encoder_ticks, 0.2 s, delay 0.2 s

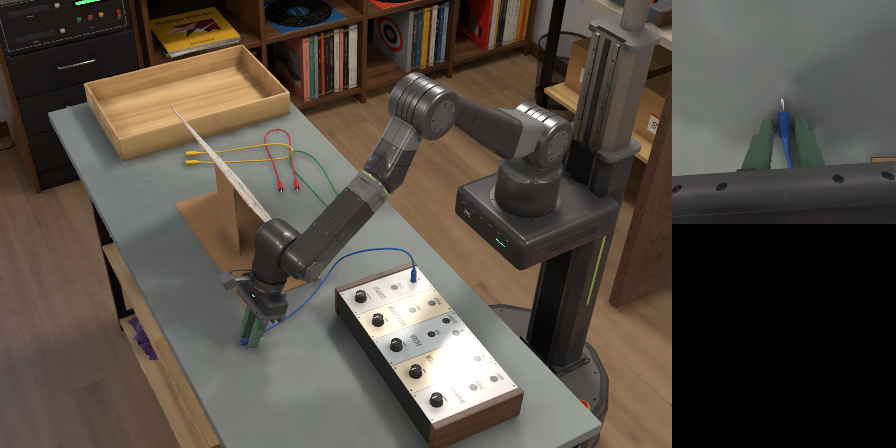R joints -10 66 52 -5 42 10, 807 59 875, 34 1 -94, 6 -100 2, 22. Torso joints 492. Base. Camera 1241 1156 2118, -39 -67 -63, -87 50 0
1930,2795,2644,1993,2528,2158,22,492,0,0,2048

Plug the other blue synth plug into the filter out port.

1930,2796,2644,1994,2528,2158,0,492,0,0,2048
